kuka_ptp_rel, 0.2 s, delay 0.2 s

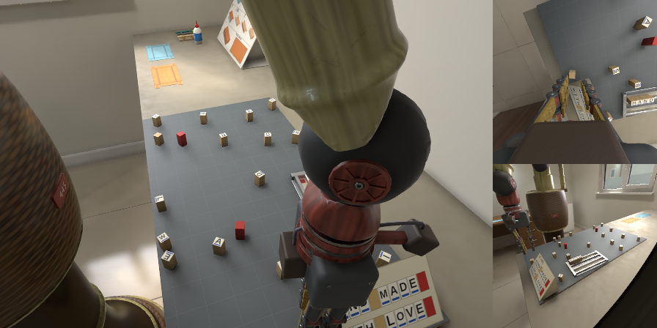R joints 27 36 37 81 1 26 160, 551 -258 120, 1 1 -100, 13 99 1, 28. Torso joints 416. Camera 443 -407 522, 14 75 -65, 98 -20 -2

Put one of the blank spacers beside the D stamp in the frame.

PTP_REL {A1 0.07, A2 0.08, A3 0.10, A4 -0.03, A5 -0.07, A6 -0.20, A7 0.44}
